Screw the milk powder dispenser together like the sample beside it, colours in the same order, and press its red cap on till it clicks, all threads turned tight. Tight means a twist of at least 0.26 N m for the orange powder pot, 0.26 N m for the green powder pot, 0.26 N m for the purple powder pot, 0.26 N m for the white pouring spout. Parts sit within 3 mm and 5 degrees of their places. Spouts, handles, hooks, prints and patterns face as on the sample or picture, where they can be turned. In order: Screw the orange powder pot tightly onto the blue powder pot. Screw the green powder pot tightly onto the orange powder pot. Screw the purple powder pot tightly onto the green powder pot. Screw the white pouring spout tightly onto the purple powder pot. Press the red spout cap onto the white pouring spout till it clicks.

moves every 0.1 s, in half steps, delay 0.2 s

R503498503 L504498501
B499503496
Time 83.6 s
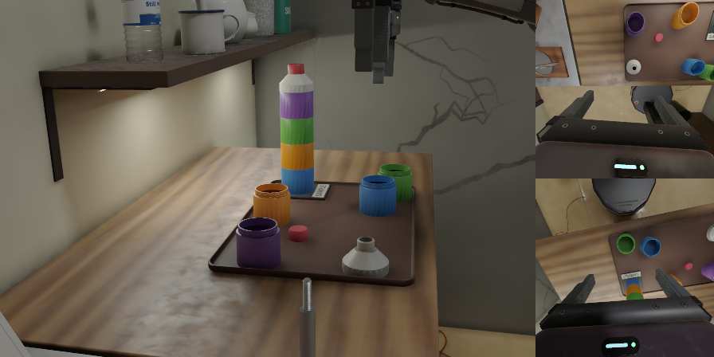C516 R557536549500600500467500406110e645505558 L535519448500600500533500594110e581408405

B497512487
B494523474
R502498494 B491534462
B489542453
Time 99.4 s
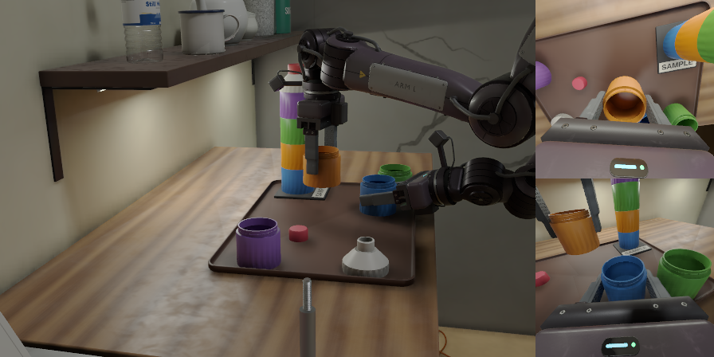C516 R549588527422527556559500581068e655538530 L527571520499600501545500589069e585535454

L594492518500468500500e521512478
L565502512500478500500e507508479
L537508505500488500500e503504490
L517508501e503502497
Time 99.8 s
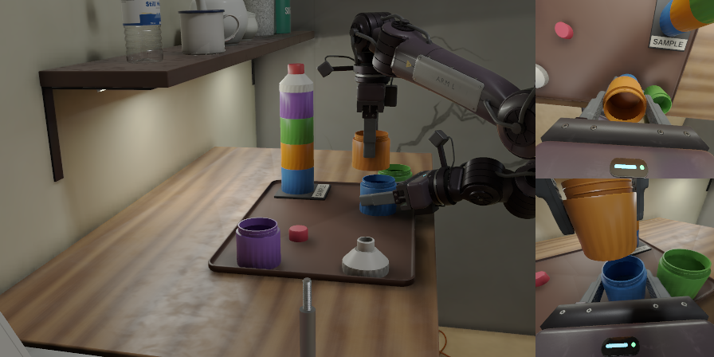C516 R549588527422527556559500581068e655538530 L549566524499600500520500598069e594538451

hold
hold
hold
hold
hold
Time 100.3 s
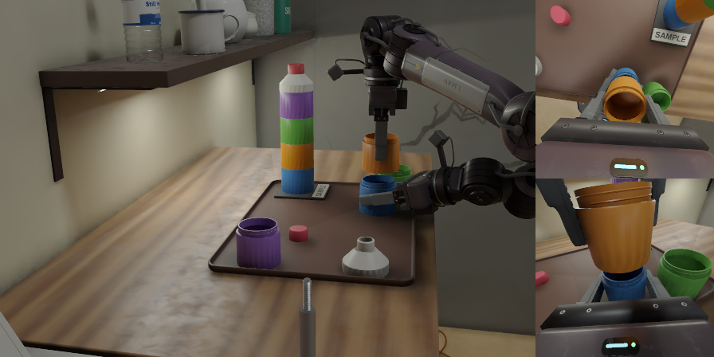C516 R549588527422527556559500581068e655538530 L552568524500600500516500599069e595539449

L499500502
L496502502
hold
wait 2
L501494498505500504500
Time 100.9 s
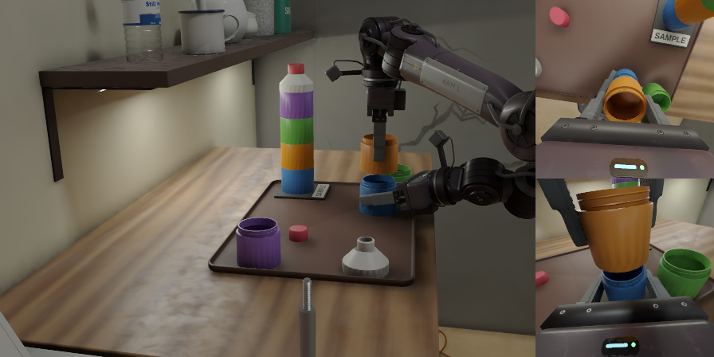C516 R549588527422527556559500581068e655538530 L552568525500600500516500599069e594539449

L499490502508500509500
L490484502514500517500
L475482502521500525500
L456480503524500530500
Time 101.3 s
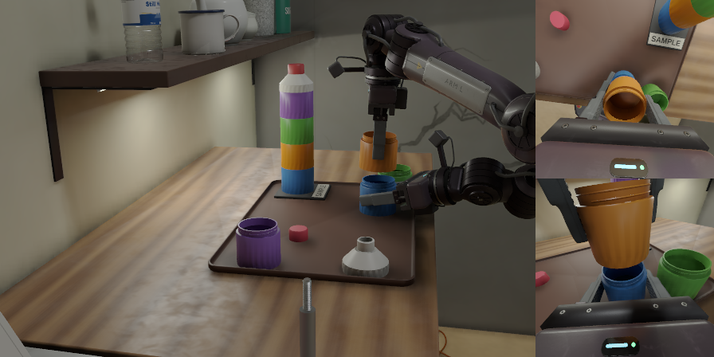C516 R549588527422527556559500581068e655538530 L551567525495600504516497599069e594540447

L439480504527500533500
L427480504529500534500
L422480503529500534500
L425482503526500532500
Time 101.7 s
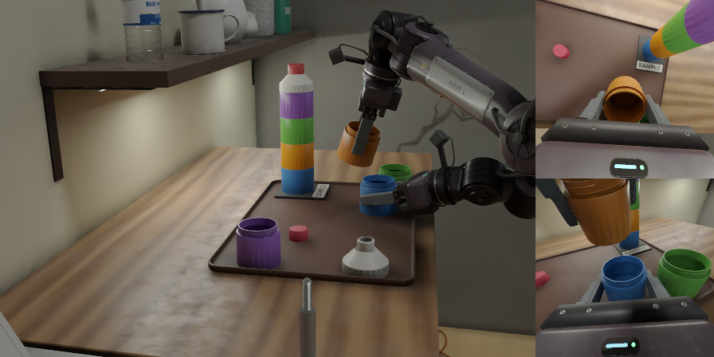C516 R549588527422527556559500581068e655538530 L540563526472593523519482597069e590541437

L433482502524500528500
L452486502518500522500
L472492500511500515500
L487494500
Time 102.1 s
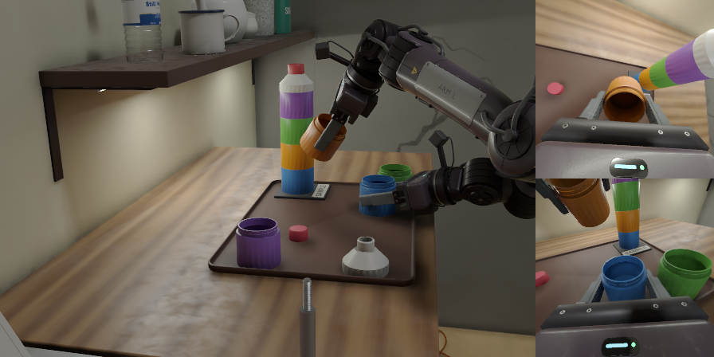C516 R548588527422527556559500581068e655538530 L524559527453579539524469592069e582540425

hold
hold
hold
hold
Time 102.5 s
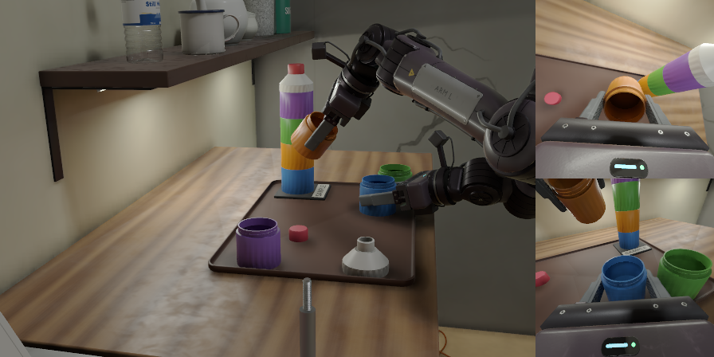C516 R548588527422527556559500581068e655538530 L521559527450576542526467591069e580539422

hold
Le478490492
Le460482485
Le458480488
Le459480493
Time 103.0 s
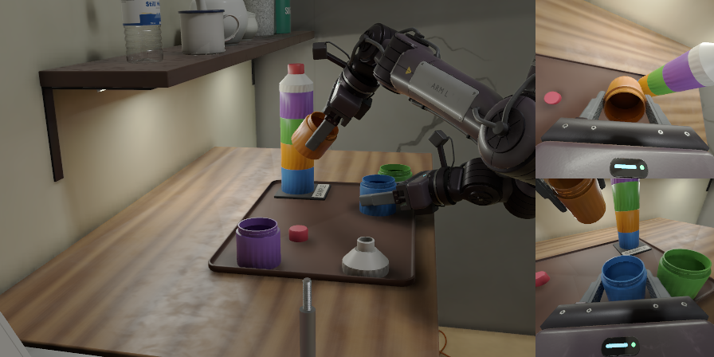C516 R549588527422527556559500581068e655538530 L521559527450576542526467591069e578538421

L504498501500500500500e457476496
Le456472497
Le454468499
Le450464501
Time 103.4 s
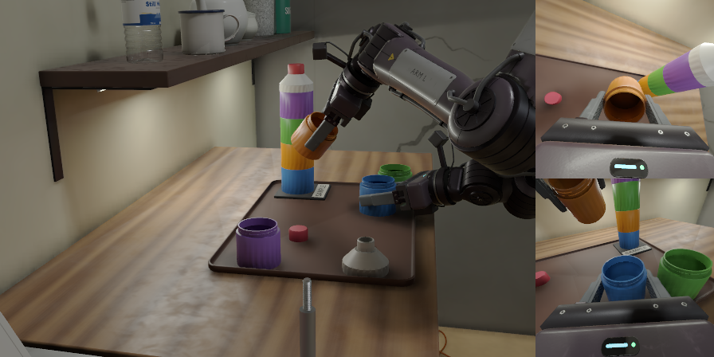C516 R548588527422527556559500581068e655538530 L521559527449575542526467591069e568533418

Le449460502
Le449456505
Le450452508
Le451448509
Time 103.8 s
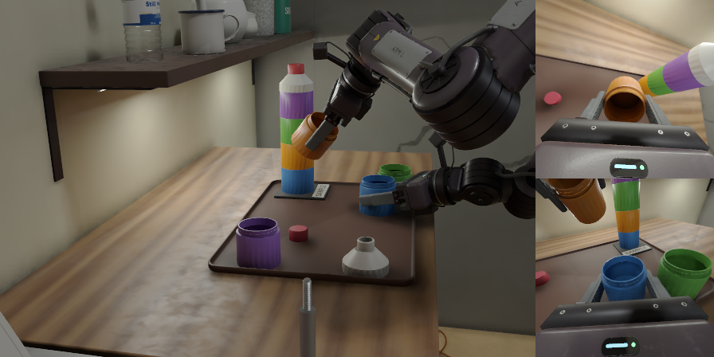C516 R548588527422527556559500581068e655538530 L521559527449575542526467591069e557525418

Le453444510
Le454440512
Le457438514
Le462436518
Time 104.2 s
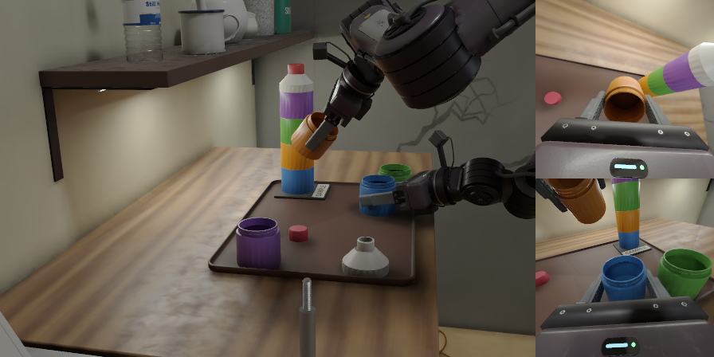C516 R548588527422527556559500581068e655538530 L521559527449575542526467591069e546513419

Le470444517
hold
L503498500
hold
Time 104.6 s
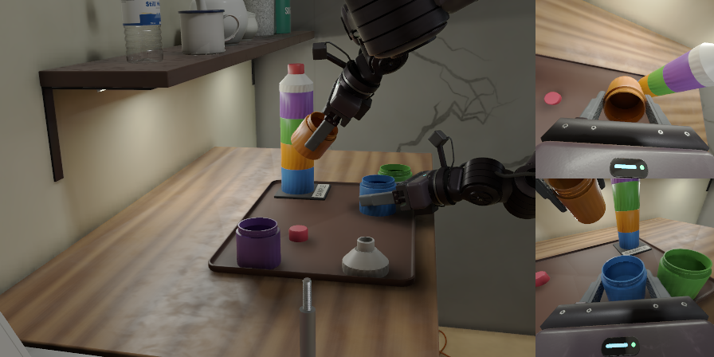C516 R548588527422527557559500581068e655538530 L521559527449575542526467591069e538500422

hold
L504498501
L513500500495502496500
L523502501489506494500
L540508499479512488500
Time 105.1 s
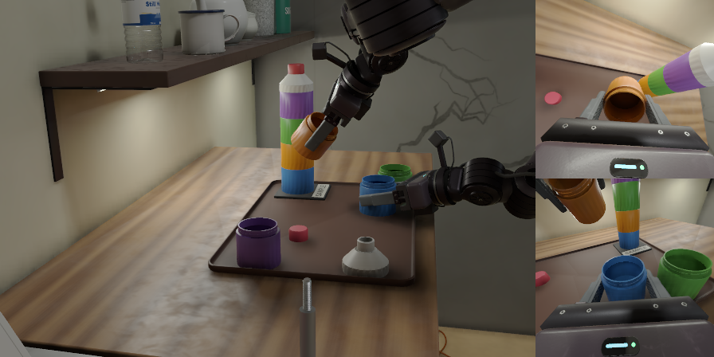C516 R548588527422527556559500581068e655538530 L521559527450576541526467591069e538499422

L554510498470516483500e503502565
L565510497467518478500e505496576
L569510498465520474500e502482577
L572510497465522474500e495452576
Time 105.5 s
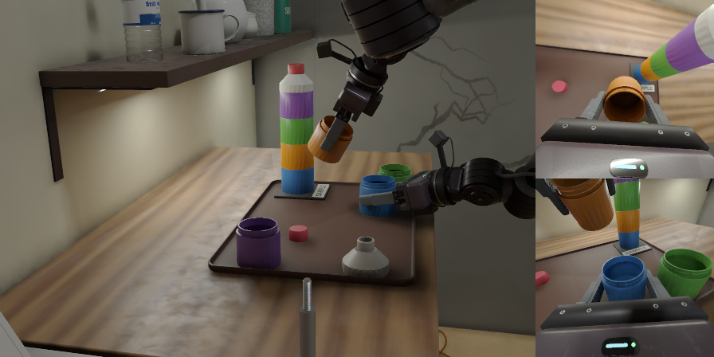C516 R548588527422527556559500581068e655538530 L531561527462587532532480593069e538500430

L569508495468524473500e491428570
L560510493470522473500e498434563
L552516494475518474500e507458555
L535518495481510479500e510478542
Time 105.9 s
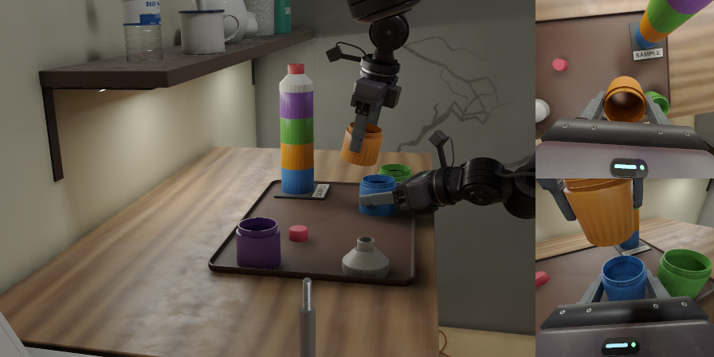C516 R548588527422527557559500581068e655538530 L545564526485598513545495589069e538491445

L518518497489506485500e508490528
L510512498494502492500e506492518
L504504498497500497500e504494511
Le502496507
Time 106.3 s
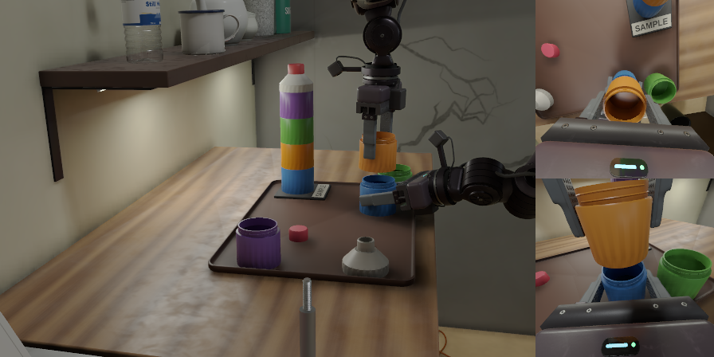C516 R549588527422527556559500581068e655538530 L551567525498600501551500586069e539485454

hold
hold
L503510500
L504522498e502498507
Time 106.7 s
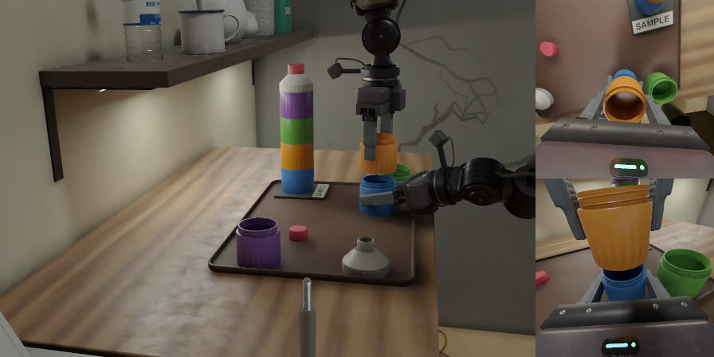C516 R549588527422527556559500581068e655538530 L551568525500600500551500586069e539484455

L504524498e502496507
L503520500e502496507
L501516498
L501510498500504500500
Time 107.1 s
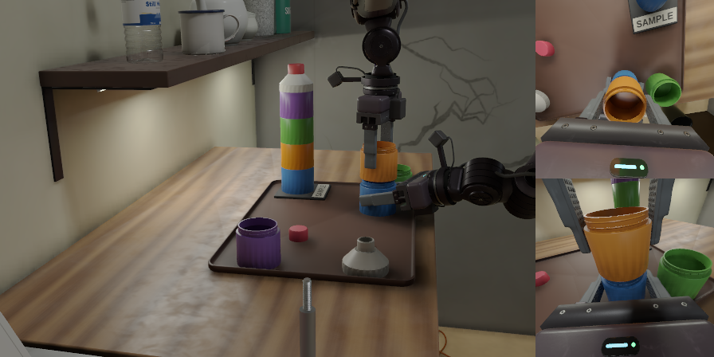C516 R548589527422527556559500581068e655538530 L552572525500600500551500586069e540484456

L503506500500528500500
L503502500500554500500
L503502500500578500500
L503502500500594500500
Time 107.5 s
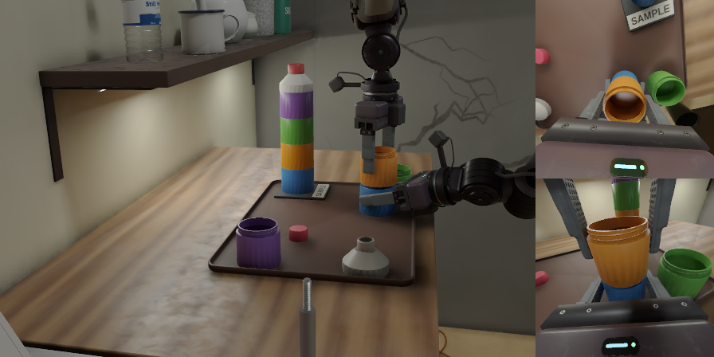C516 R549589527422528556559500581068e655538531 L552575525500600500563500578069e540483456

L503502500500602500500e501476508
L503502500500604500500
L503502500500604503500
L503502500500604503500e504476517
